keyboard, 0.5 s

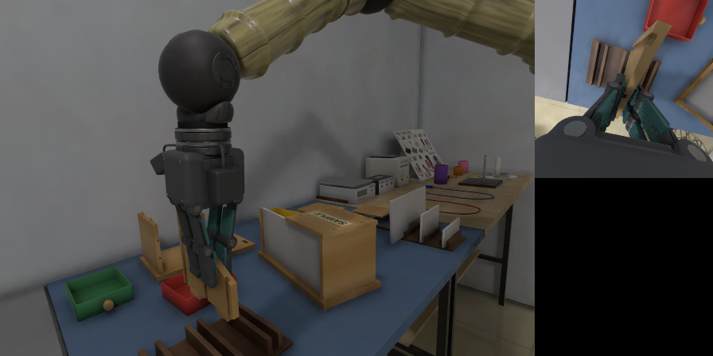R -82 165 344, -5 100 5, 74 0 68, 8. Base. Camera 306, -1 16 99, 100 5 0

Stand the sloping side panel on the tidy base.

> a1 f5 w90 e1 x8
